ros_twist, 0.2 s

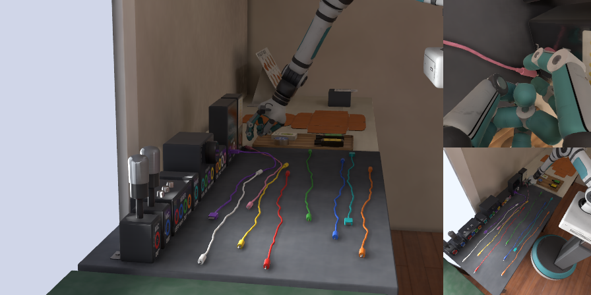R 680 -303 43, 49 -1 -87, 26 -95 15, 28, tips 0 18 119, 25 -8 147, 15 22 146, 17 -13 98, 23 7 76. Base. Camera 359 1984 519, 19 -96 -21, -98 -19 0

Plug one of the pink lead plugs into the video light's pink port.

twist: {linear: {x: -0.028, y: -0.016, z: 0.047}, angular: {x: 0.00, y: -0.27, z: 0.02}}
gripper: {position: 0.034}
thumb: {thumb_x: 0.000, thumb_y: 0.000, thumb_z: 0.000}
index: {index_x: 0.000, index_y: 0.000, index_z: 0.000}
middle: {middle_x: 0.000, middle_y: 0.000, middle_z: 0.000}
ring: {ring_x: 0.000, ring_y: 0.000, ring_z: 0.000}
little: {little_x: 0.000, little_y: 0.000, little_z: 0.000}
cmd_vel: {linear: {x: 0.000, y: 0.000}, angular: {z: 0.00}}
